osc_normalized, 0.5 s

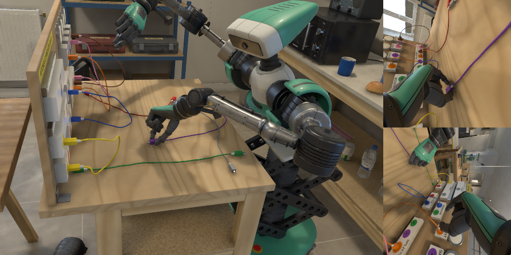R 649 -56 253, 73 2 -68, -3 100 0, 18, tips 15 23 124, 15 70 125, 6 43 74, -10 40 66, -21 39 60. L 553 151 14, 48 13 -87, -26 97 1, 8, tips 15 -32 122, 16 -67 124, 6 -43 72, -10 -40 64, -21 -39 57. Base. Camera 715 1016 569, -26 -83 -50, -96 25 9

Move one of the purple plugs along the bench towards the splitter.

[0.000, 0.000, 0.000, 0.000, 0.000, 0.000, 0.61, 0.000, 0.000, 0.000, 0.000, 0.000, 0.000, 0.000, 0.000, 0.000, 0.000, 0.000, 0.000, 0.000, 0.000, 0.000, 0.001, 0.000, 0.120, 0.000, 0.000, 0.000, 0.52, -0.007, 0.117, 0.026, -0.014, -0.083, 0.023, -0.001, 0.003, 0.017, 0.001, 0.000, 0.016, -0.003, 0.000, 0.015, 0.000, 0.000, 0.000]
